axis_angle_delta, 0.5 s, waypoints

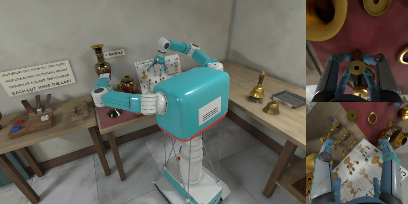R 444 -72 251, 30 16 -94, 93 -26 25, 126, tips 0 -73 123, 72 0 123, 0 72 123, -72 0 123. L 594 289 46, 0 0 -100, 41 -91 0, 28, tips 0 20 121, 21 0 122, 0 -21 122, -20 0 121. Base. Camera -555 665 735, 70 -47 -53, -60 -80 -9

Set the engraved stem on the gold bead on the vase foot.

right position: 0.0 0.0 0.0; rotation: 0.99 -0.15 -0.01 0.8; index: 0.0 0.0 0.0
left position: -1.1 0.3 8.4; rotation: 0.01 -1.00 0.04 11.0; gripper: 1.3; thumb: 0.0 -2.7 -1.8; index: -3.8 0.0 -2.9; middle: 0.0 3.8 -3.0; ring: 3.7 0.0 -2.8
